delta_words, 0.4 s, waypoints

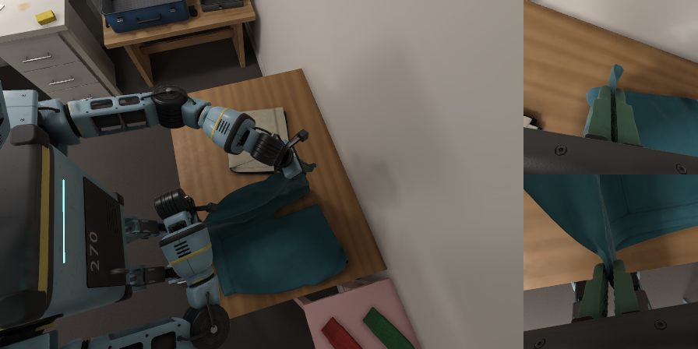R -212 837 132, 10 99 -9, 36 -12 -92, 8. L 144 746 305, 62 78 8, 29 -14 -95, 3. Base. Camera 1763, 0 94 35, 100 0 0

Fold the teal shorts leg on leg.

R right 16 up 12 near 38 tipaway 5 tipleft 1 close 4 L right 20 up 21 near 55 tipaway 6 tipright 2 close 2
